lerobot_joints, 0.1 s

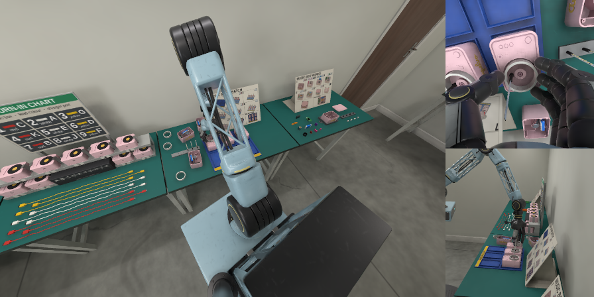R joints 5 42 -15 111 22 29 -98, 648 -178 882, 1 0 -100, 46 89 1, 57, tips 0 -39 176, 30 33 177, 0 41 178, -30 33 178. Torso joints 557. Camera 1 161 1700, 49 -34 -80, -57 -82 0
{"j1.pos": 5.1, "j2.pos": 41.9, "j3.pos": -15.1, "j4.pos": 111.2, "j5.pos": 21.5, "j6.pos": 29.4, "j7.pos": -97.8, "grip.pos": 37, "thumb_x.pos": 0.0, "thumb_y.pos": -38.9, "thumb_z.pos": 175.7, "index_x.pos": 30.3, "index_y.pos": 32.8, "index_z.pos": 177.4, "middle_x.pos": 0.0, "middle_y.pos": 41.2, "middle_z.pos": 178.2, "ring_x.pos": -30.3, "ring_y.pos": 32.8, "ring_z.pos": 177.6, "t1.pos": 556.6}

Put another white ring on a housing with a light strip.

{"j1.pos": 5.3, "j2.pos": 42.2, "j3.pos": -14.8, "j4.pos": 111.3, "j5.pos": 21.6, "j6.pos": 28.9, "j7.pos": -97.9, "grip.pos": 27, "thumb_x.pos": 0.0, "thumb_y.pos": -35.4, "thumb_z.pos": 175.2, "index_x.pos": 30.3, "index_y.pos": 33.1, "index_z.pos": 177.4, "middle_x.pos": 0.0, "middle_y.pos": 36.2, "middle_z.pos": 177.7, "ring_x.pos": -30.3, "ring_y.pos": 33.0, "ring_z.pos": 177.6, "t1.pos": 556.6}
